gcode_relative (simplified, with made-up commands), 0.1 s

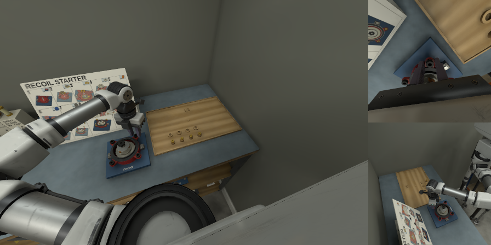R 657 78 68, -8 5 -100, -50 -87 -1, 26. Base. Camera 243 -25 574, 61 -21 -76, -32 -95 0

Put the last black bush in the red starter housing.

G91 G1 X-0.1 Y0.1 Z1.0 A-0.4 B-0.4 C0.0 S33.6
